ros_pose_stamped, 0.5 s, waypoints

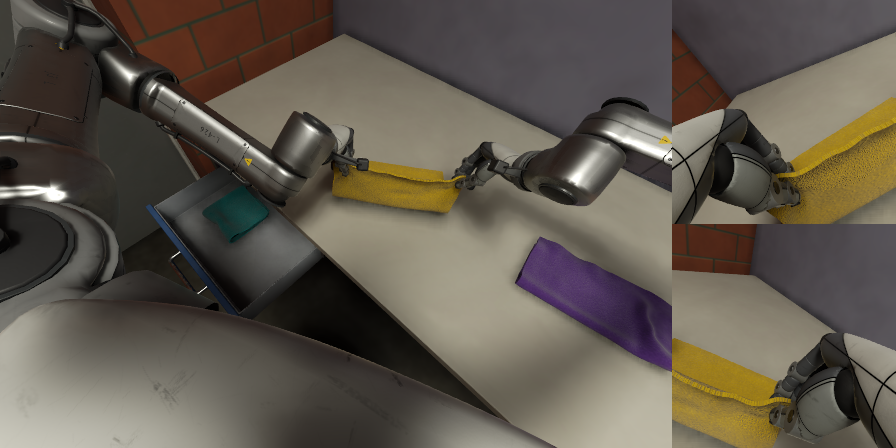R 592 -77 957, 1 33 -94, 98 19 7, 0, tips 18 48 133, 25 62 137, 7 57 137, -11 52 131. L 543 175 951, 15 -8 -98, -98 -15 -14, 0, tips 17 -44 136, 25 -56 136, 6 -56 137, -11 -52 132. Base. Head 22 58. Camera 119 26 1430, 49 20 -85, 37 -93 0
right_pose: {position: {x: 0.5923, y: -0.0774, z: 0.9571}, orientation: {x: -0.623, y: -0.764, z: -0.133, w: 0.103}}
right_gripper: {position: 0.0000}
right_thumb: {thumb_x: 0.0181, thumb_y: 0.0476, thumb_z: 0.1335}
right_index: {index_x: 0.0250, index_y: 0.0624, index_z: 0.1366}
right_middle: {middle_x: 0.0070, middle_y: 0.0571, middle_z: 0.1365}
right_ring: {ring_x: -0.0113, ring_y: 0.0515, ring_z: 0.1309}
left_pose: {position: {x: 0.5432, y: 0.1749, z: 0.9508}, orientation: {x: -0.753, y: 0.652, z: -0.085, w: 0.020}}
left_gripper: {position: 0.0000}
left_thumb: {thumb_x: 0.0173, thumb_y: -0.0438, thumb_z: 0.1357}
left_index: {index_x: 0.0245, index_y: -0.0565, index_z: 0.1364}
left_middle: {middle_x: 0.0059, middle_y: -0.0557, middle_z: 0.1368}
left_ring: {ring_x: -0.0113, ring_y: -0.0516, ring_z: 0.1316}
base: {forward: 0.0000, left: 0.0000, turn_left: 0.000}
head: {pan: 0.384, tilt: 1.012}

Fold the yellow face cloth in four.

right_pose: {position: {x: 0.6296, y: -0.0672, z: 0.9352}, orientation: {x: -0.621, y: -0.766, z: -0.135, w: 0.101}}
right_thumb: {thumb_x: 0.0198, thumb_y: 0.0644, thumb_z: 0.1265}
right_index: {index_x: 0.0222, index_y: 0.0456, index_z: 0.1300}
right_middle: {middle_x: 0.0057, middle_y: 0.0508, middle_z: 0.1324}
right_ring: {ring_x: -0.0114, ring_y: 0.0525, ring_z: 0.1310}
left_pose: {position: {x: 0.5779, y: 0.1857, z: 0.9294}, orientation: {x: -0.757, y: 0.653, z: -0.033, w: -0.015}}
left_thumb: {thumb_x: 0.0206, thumb_y: -0.0703, thumb_z: 0.1250}
left_index: {index_x: 0.0220, index_y: -0.0409, index_z: 0.1305}
left_middle: {middle_x: 0.0058, middle_y: -0.0465, middle_z: 0.1316}
left_ring: {ring_x: -0.0113, ring_y: -0.0521, ring_z: 0.1316}
base: {forward: 0.0000, left: 0.0002, turn_left: 0.001}
